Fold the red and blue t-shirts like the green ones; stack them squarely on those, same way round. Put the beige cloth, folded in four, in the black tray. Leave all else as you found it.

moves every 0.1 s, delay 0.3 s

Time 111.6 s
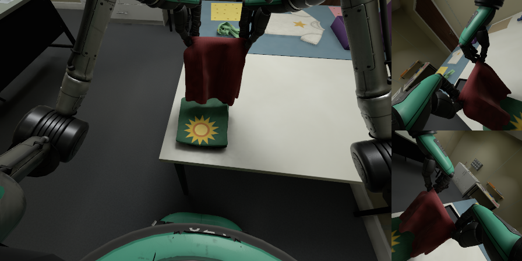C558 R530558352492599515453483587002t514538625i516557626m503553627r487547622l473549609e585570273 L495559356512598513435517426003t515465624i521446627m505447627r487453622l472451609e427571291 E506551

hold
hold
hold
hold
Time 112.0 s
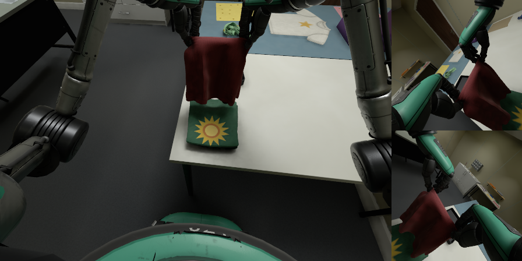C558 R530558352493599515453483587002t514538625i516557626m503553627r487547622l473549609e585570273 L495559356512598513435517426003t515465624i521446627m505447627r487453622l472451609e427571291 E506551

hold
hold
hold
hold
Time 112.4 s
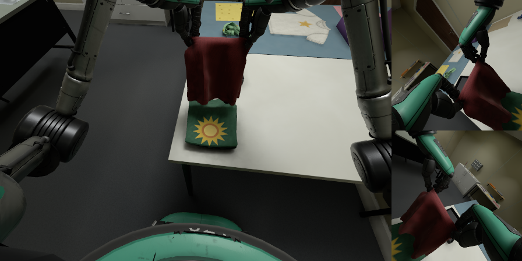C558 R530558352492598515454483587002t514538625i516557626m503553627r487547622l473549609e584570273 L495559356511599513435517426003t515465624i521446627m505447627r487453622l472451609e426571291 E506551

hold
hold
hold
hold
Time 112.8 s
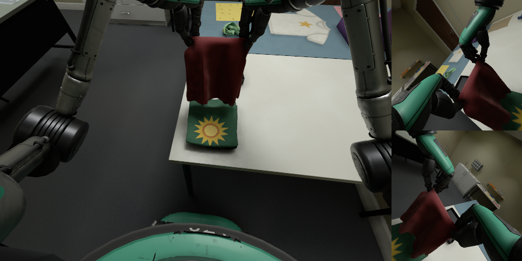C558 R530558352492599515454483587002t514538625i516557626m503553627r487547622l473549609e584570273 L495559356511599513435517426003t515465624i521446627m505447627r487453622l472451609e426571291 E506551

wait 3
R501500506 L501500505
R502500512 L502500512
R503500517 L503500517
R504501519 L503501520
R505502521500499500500 L504501521
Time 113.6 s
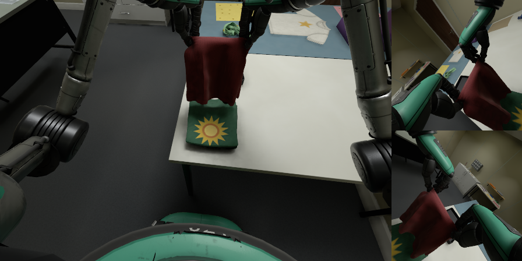C558 R530558353492599515454483587002t514538625i516557626m503553627r487547622l473549609e584570274 L495559357511599513435517426003t515465624i521446627m505447627r487453622l472451609e426571291 E506551

R504503522 L504502522
R504504522 L503503523
R504504522 L503505523
R504505522 L503505522
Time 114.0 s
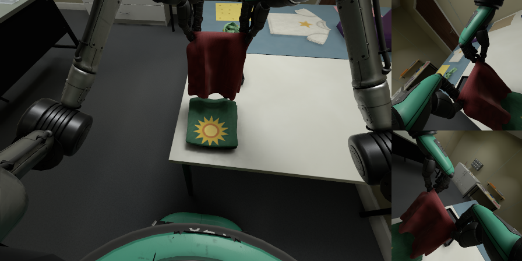C558 R531559362492599515453483587002t514538625i516557626m503553627r487547622l473549609e582566277 L497560365511599513435517426003t515465624i521446627m505447627r487453622l472451609e430568294 E506551

R503506521 L502506520501499500500
R503509518 L502507518
R502510516501499500500 L502509517
R502512514 L501512515
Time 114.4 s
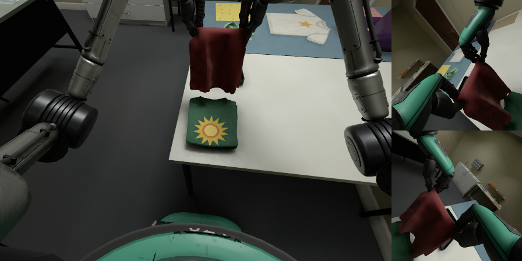C558 R533561371492599515453483586002t514538625i516557626m503553627r487547622l473549609e579564280 L498562374511599513435517426003t515465624i521446627m505447627r487453622l472451609e433565296 E506551

R502514512 L501513513
R501514510 L501514510
R501513507 L500512507
R500510501 L499510501
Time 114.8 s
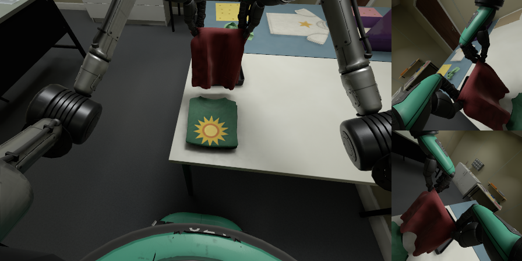C558 R534565376492599515452483586002t514538625i516557626m503553627r487547622l473549609e577563281 L499566380511599513435517426003t515465624i521446627m505447627r487453622l472451609e435564297 E506551

R500508495 L499507496501500499500
R500507492501500501500 L499507492
R500506491 L499507491501500499500
R499507490501500501500 L498507490501500499500
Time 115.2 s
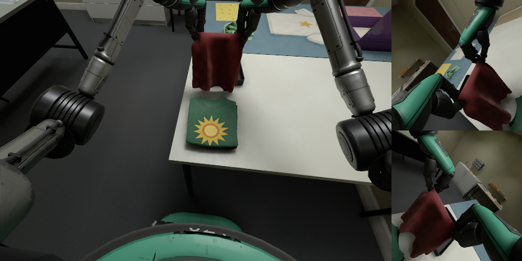C558 R534570379492599515452483586002t514538625i516557626m503553627r487547622l473549609e577564280 L499571383511598513435517426003t515465624i521446627m505447627r487453622l472451609e436566296 E506551

R499507489 L498507490
R499507488502500501500 L498506488501500499500
R499505487 L499505487501500499500
R499504486502500501500 L498505486501500498500
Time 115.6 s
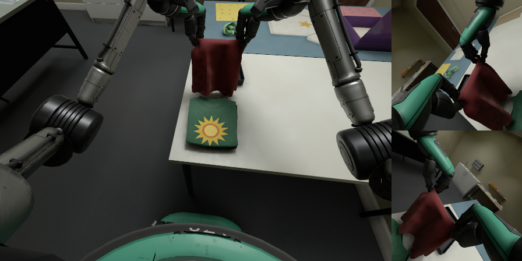C558 R533573376491598516452481586002t514538625i516557626m503553627r487547622l473549609e578567278 L499574380512598515435519426003t515465624i521446627m505447627r487453622l472451609e434569294 E506551

R499504485502500501500 L497504486502500498500
R499504484502500501500 L497503484502500498500
R499502483502500501500 L498502483502500498500
R499502482502500502500 L498502482502500498500
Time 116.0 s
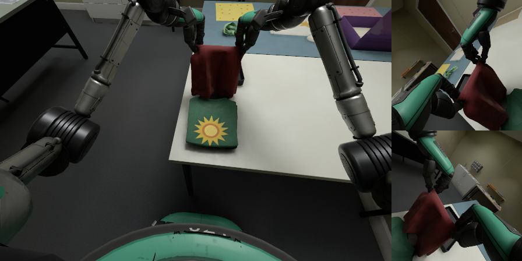C558 R533575370490598519452478585002t514538625i516557626m503553627r487547622l473549609e581573272 L498577374514598516436522426003t515465624i521446627m505447627r487453622l472451609e430575289 E506551

R499502481502500502500 L498502481502500498500
R499502480502500501500 L497502480502500498500
R498502479503500501500 L497502480502500498500
R498503479503500502500t504532485 L497503479502500498500
